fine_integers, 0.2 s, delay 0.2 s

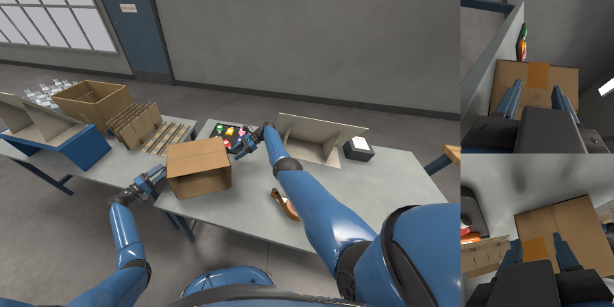R 676 -130 94, -14 81 -57, -99 -9 10, 56. L 620 249 95, 64 -77 4, -7 0 100, 56. Base. Head -9 47. Camera 109 -13 719, 67 -11 -73, -16 -99 0
67618,-12967,9399,-17139,16488,10015,5631,61955,24894,9453,14794,4880,5998,5600,0,0,0,-1596,8218

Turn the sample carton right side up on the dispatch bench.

67620,-12971,9397,-17139,16488,10016,5631,61797,24794,9548,14638,4361,6496,5600,-6,-10,-2,-1596,8218
